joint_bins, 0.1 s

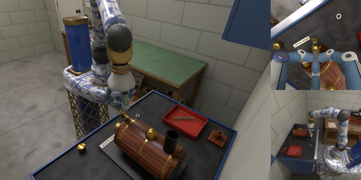R joints 37 13 7 101 1 64 -61, 429 -214 153, 4 3 -100, 87 50 5, 7, tips 0 -12 132, 10 6 131, -9 5 132. Torso joints 586. Base. Camera 745 -538 540, -52 64 -57, 76 65 5

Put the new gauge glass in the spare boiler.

128 129 128 129 128 127 128 5 128 128 128 128 128 128 128 128 128 128 128 128 128
